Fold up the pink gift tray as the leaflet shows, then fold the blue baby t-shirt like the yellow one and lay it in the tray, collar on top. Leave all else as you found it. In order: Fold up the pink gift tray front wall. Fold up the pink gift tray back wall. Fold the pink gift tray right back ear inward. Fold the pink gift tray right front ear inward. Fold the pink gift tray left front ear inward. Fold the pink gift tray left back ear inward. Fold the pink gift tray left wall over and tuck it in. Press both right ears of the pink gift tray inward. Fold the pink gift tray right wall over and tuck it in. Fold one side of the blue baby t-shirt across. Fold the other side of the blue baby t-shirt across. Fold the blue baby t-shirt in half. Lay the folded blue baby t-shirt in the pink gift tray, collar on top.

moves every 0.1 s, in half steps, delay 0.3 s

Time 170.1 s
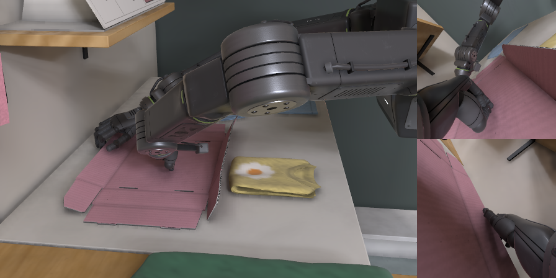C522 R442613506461592502419467452000t554580567i519570588m505570593r489566589l474558576e536559559 L476607474499594533502533406000t518463567i515461604m505464562r492466556l481468551e512536386

R511478498488500496500i501496499 Li499497501
R512478497490500497500i501496499
R514478498491498498500
R512480497494498498500
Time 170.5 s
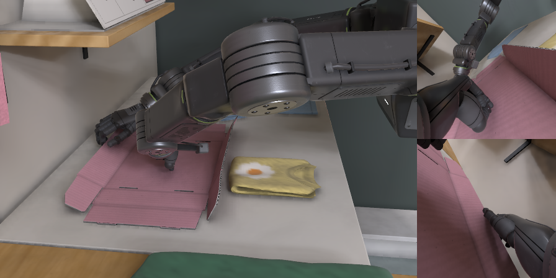C522 R443610506464593498418467454000t554580567i519568588m504571593r489566589l474558576e536556561 L476607474499594533502533406000t518463567i514460604m505464562r492466556l481468551e512536386

R508486499496498499500
hold
R504494498
Ri501499498
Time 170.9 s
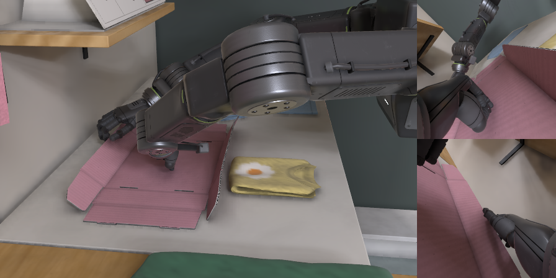C522 R445607505465594494417467455000t554580567i519567589m504571593r489566589l474558576e537555562 L476607474499594533502533406000t518463567i514460605m505464562r492466556l481468551e512536386

hold
hold
Ri500499499
Li499497501
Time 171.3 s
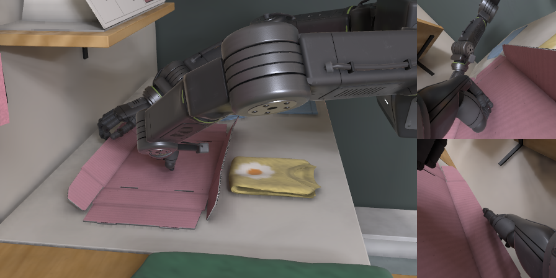C522 R445607505466594494417467455000t554580567i520566588m504571593r489566589l474558576e537555563 L476607474499594533502533406000t518463567i514460605m505464562r492466556l481468551e512536386

R508488499497498500500i500499499
R517482501494500501500i500500499
R523480500491500498500
R524480498490500497500
R522480497490498497500
